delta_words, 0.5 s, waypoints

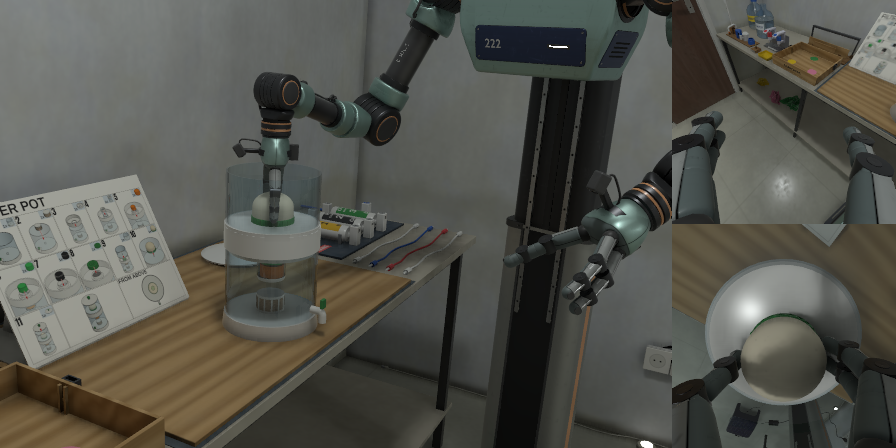R -109 341 1333, -1 100 0, -13 0 99, 82, tips 0 -51 145, 12 48 147, -12 48 146. L 279 280 816, -81 55 -22, -25 2 97, 126, tips 0 75 145, 12 -74 147, -12 -74 147. Base. Camera 597, 1 27 96, 100 -5 0

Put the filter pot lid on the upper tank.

R left 17 up 94 tipnear 6 cw 2 tipleft 5 open 14t500494500i500508500m500508500 L right 0 tipaway 0 B500500500
